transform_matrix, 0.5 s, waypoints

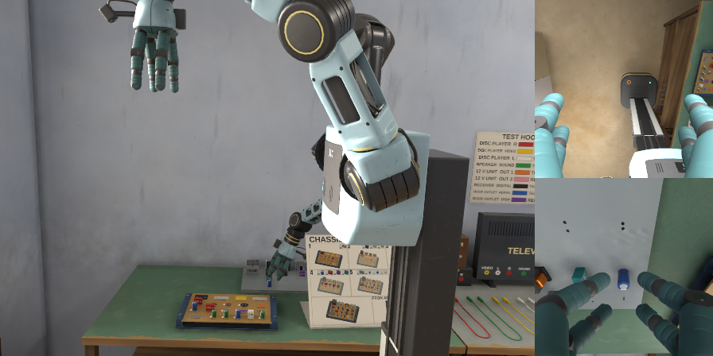R 192 -632 68, 41 -1 -91, 2 100 0, 25, tips 18 -21 131, 19 21 131, -19 20 131, -19 -20 131. L 460 181 730, 0 0 -100, 0 -100 0, 112, tips 19 66 131, 19 -66 131, -19 -66 131, -19 66 131. Base. Camera 296 959 702, -4 -99 -17, -100 3 3
right matrix: -0.912 0.023 0.409 0.192 0.023 1.000 -0.006 -0.632 -0.409 0.004 -0.912 0.068; gripper: 0.025; thumb: 0.018 -0.021 0.131; index: 0.019 0.021 0.131; middle: -0.019 0.020 0.131; ring: -0.019 -0.020 0.131
left matrix: 1.000 0.001 -0.001 0.460 0.001 -1.000 0.001 0.181 -0.001 -0.001 -1.000 0.730; gripper: 0.112; thumb: 0.019 0.066 0.131; index: 0.019 -0.066 0.131; middle: -0.019 -0.066 0.131; ring: -0.019 0.066 0.131
base: 0.000 0.000 0.000

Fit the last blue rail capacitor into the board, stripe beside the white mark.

right matrix: -0.912 0.023 0.410 0.227 0.022 1.000 -0.006 -0.633 -0.410 0.004 -0.912 0.047; middle: -0.019 0.021 0.131; ring: -0.019 -0.021 0.131
left matrix: 1.000 0.001 -0.001 0.461 0.001 -1.000 0.000 0.180 -0.001 0.000 -1.000 0.730
